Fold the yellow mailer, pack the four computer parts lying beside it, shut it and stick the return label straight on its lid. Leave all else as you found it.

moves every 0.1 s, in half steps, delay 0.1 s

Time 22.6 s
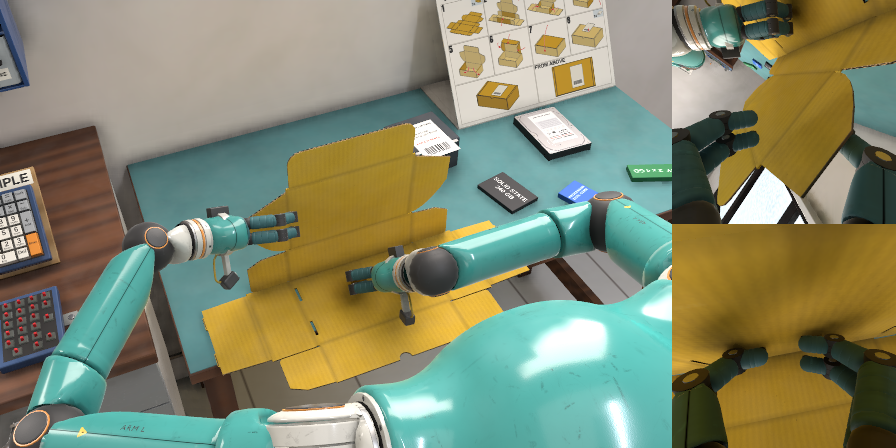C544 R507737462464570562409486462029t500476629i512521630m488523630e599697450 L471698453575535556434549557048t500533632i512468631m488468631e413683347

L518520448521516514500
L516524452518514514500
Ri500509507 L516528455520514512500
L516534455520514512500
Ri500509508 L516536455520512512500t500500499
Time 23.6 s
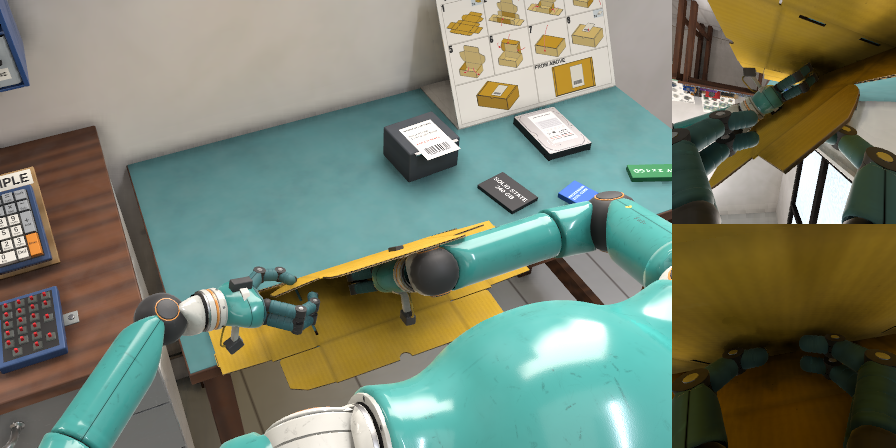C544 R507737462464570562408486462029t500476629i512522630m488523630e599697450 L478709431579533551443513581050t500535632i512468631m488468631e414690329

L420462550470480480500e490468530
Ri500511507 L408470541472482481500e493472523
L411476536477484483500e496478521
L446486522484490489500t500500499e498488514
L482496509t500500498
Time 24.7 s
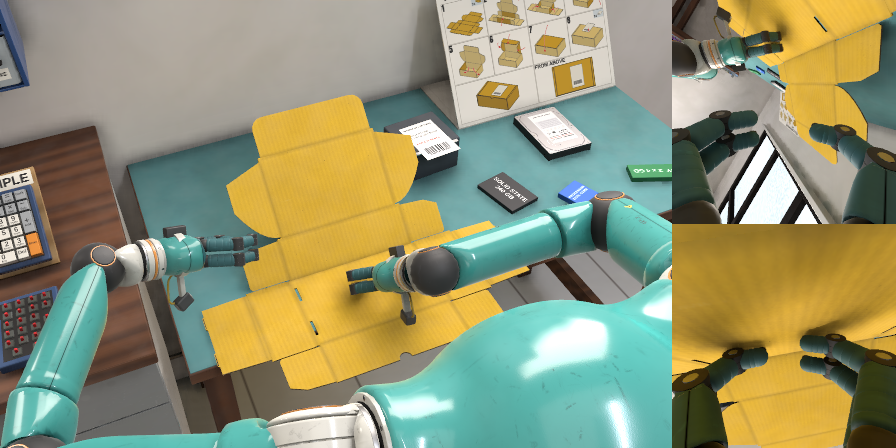C544 R507737462464570562408486462030t500476629i512523630m488523630e599697450 L455698444576534555435546561048t500533630i512468631m488468631e412682338

Ri500512508
hold
Ri500513508
hold
R508508497t500492500i500523506m500508500 L506504501488492507500t500496500i500505500m500505500
R518476494501500494500t500491500i500526506m500509500 L520508497465478520500
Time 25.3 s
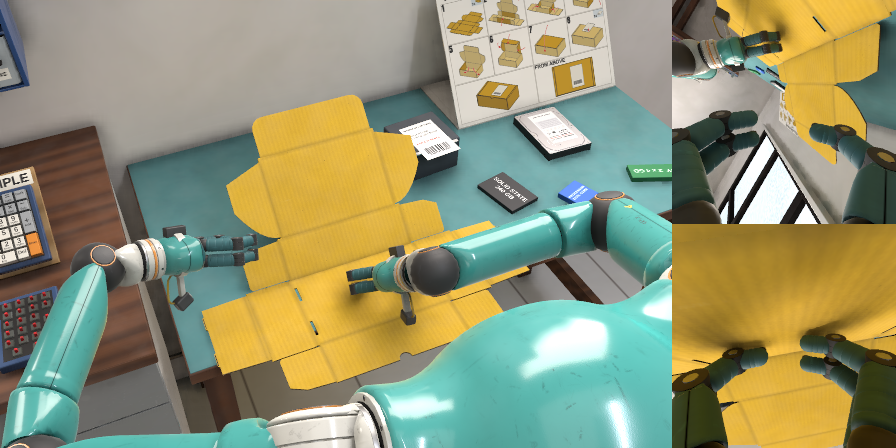C544 R507737462464570562408486462030t500476629i512523631m488523630e599697450 L455699445576535555435546560048t500533630i512468631m488468631e412682338

R524454489503492490500i500525504 L531506494452468530500i500505500m500505500
R531452484505474481500t500496501i500502498 L531504491449466532500t500494499i500505500m500505500
R536474477502458470500i500489495 L529506492448466530500t500497499i500502500m500501500
R536486475503450465500i500486495e532438521 L533510497443462531500t500496498i500502499m500502499
R536492472503446462500 L537512499439460535500t500501500i500502500m500502500
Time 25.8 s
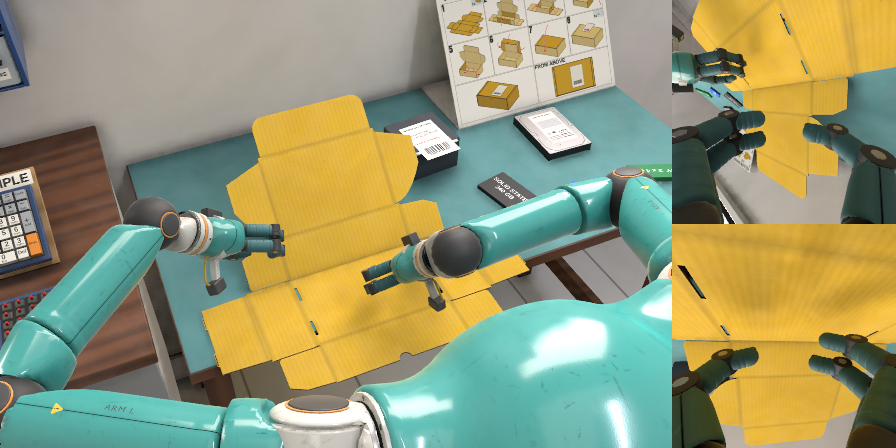C544 R515729457464575555418503442051t500467630i512539633m488532631e604688453 L463701443545575548411543517035t500527629i512474631m488475631e410661343

R538494471503442458500t500500499 L541514504440458537500t500499500i500502500m500502500
R540494469501438456500 L545516509443460534500t500494498i500507498m500507498
R541494465503436455500i500499500 L548522513449466532500t500499500i500501500m500501500
R541494465503436455500 L549526518460474526500t500495499i500504499m500504499
R540496464504432454500 L551530526472482516500t500501501i500498501m500498501e567500590
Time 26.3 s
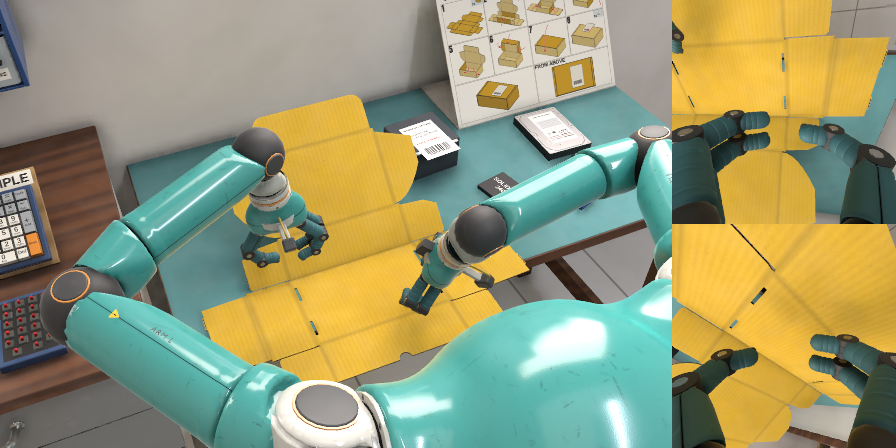C544 R526727448470587539469529410049t500466629i512532631m488532631e611671457 L474706444506599510405509470027t500523628i512479630m488479630e422657377

R543500457505428451500 L553536535485490509500t500501501
R538508455506438455500 L552548541
R527516456506454465500 L550562542
R513530455507472479500 L539576533
R504548449511486494500 L522588518500500500500
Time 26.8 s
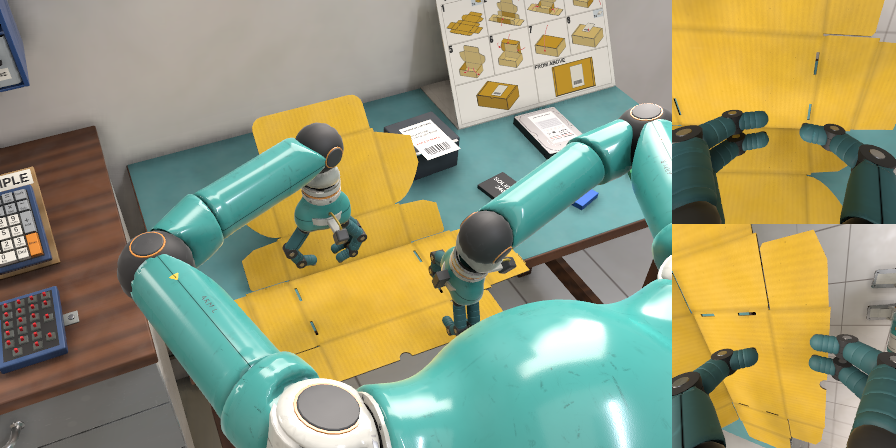C544 R535729436487594532532534412048t500466629i512532631m488532631e606662458 L488719454500600500407500463029t500524629i512477630m488478630e438661396

R500562457518496504500 L508586507
R499568473530500512500 L503574500502500499500
R501552484528500514500 L502562499e503526498
R499524493 L499552498
R500506500 L500534500
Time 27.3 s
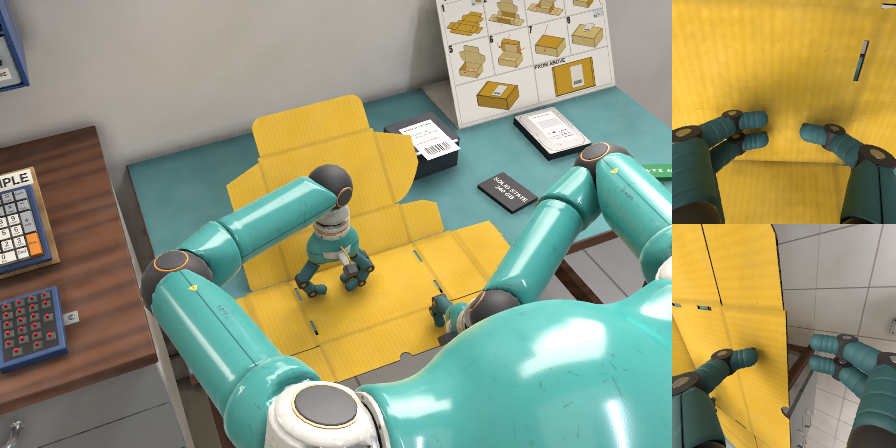C544 R535743428480585549533553421048t500466629i512532631m488532631e594678456 L490740455500600500407500463029t500524629i512477630m488478630e442672398

R500502500500500500500 L499524498m500499501
Lt500500502i500499502
Lm500498502
Li500498503m500498503
R500500503 Lt500500503m500497503
Li500498504
R499500506 Lt500500504m500497504
Li500497504
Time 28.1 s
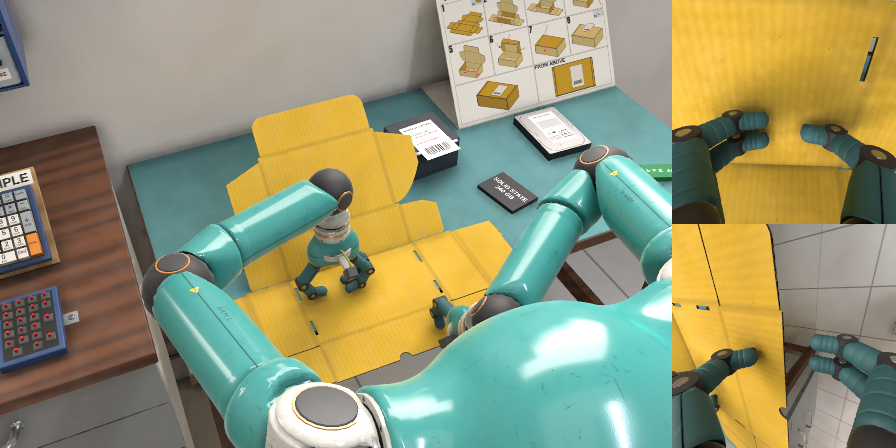C544 R536744428480585549532553422048t500466629i512532631m488532631e594679456 L490740455500600501407500463029t500524628i512478629m488478629e443673397

Lm500496504
L499524498
Lt500500503
R498502507 Li500496504m500495504
R490502526
R482498545
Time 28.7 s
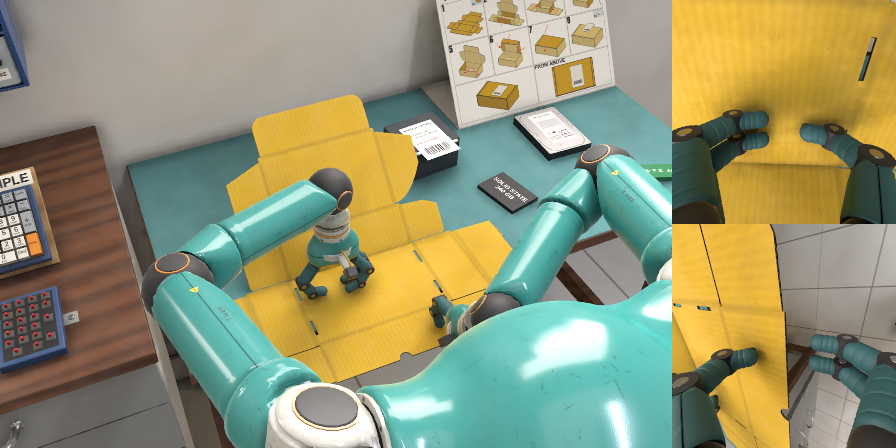C544 R535744429480585549533553422048t500467629i512532631m488532631e594678456 L490740455500600501407500463029t500524629i512478630m488478630e442673397

R483486541 Lm500495503
R488472524 Lt500501503m500494503
R496458511 Li500495504
R499450506
R496446511
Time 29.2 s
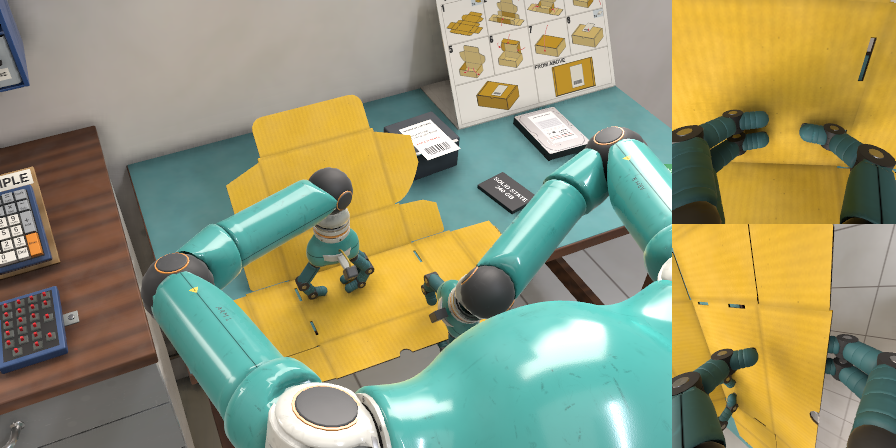C544 R532736436480585549532553422049t500467629i512533631m488533631e597672458 L490740455500600501407501463029t500524629i512478630m488478630e442673397

R492446519
R488450527 Li500495504m500493503
R484454535i500497498m500497498
R480462543i500496498m500496499 Lt500502503i500495504
R478472550i500495498 Lm500493504
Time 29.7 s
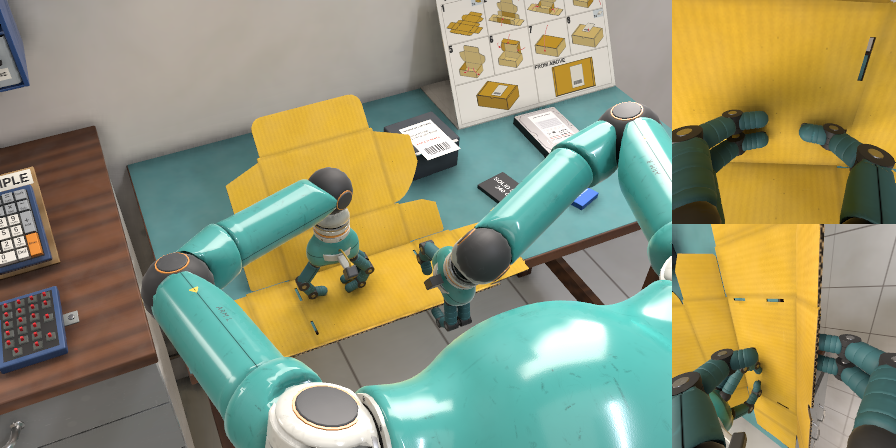C544 R530724442480585549533553422051t500467629i512535631m488535631e599661459 L490740456500600501407501462029t500523629i512477630m488477630e442673397

R476484554i500495498m500495498
R476494557i500495498m500495498 Li500494504
R477504556i500495498m500495498e504492499 Lt500503503
R479514554i500495499m500495499e503498500
R481522548
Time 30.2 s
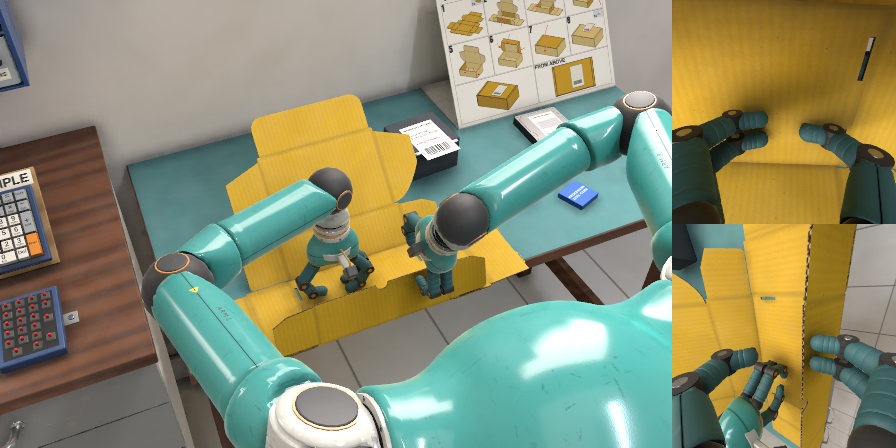C544 R524721456480585549533553422048t500466629i512532629m488532630e602657459 L490740456500600501407501462029t500523629i512477630m488477630e442673397

R487524535
R503502498i500498500
R520482457 Lt500504503
R529478440i500501501m500499501
R533480444m500500501
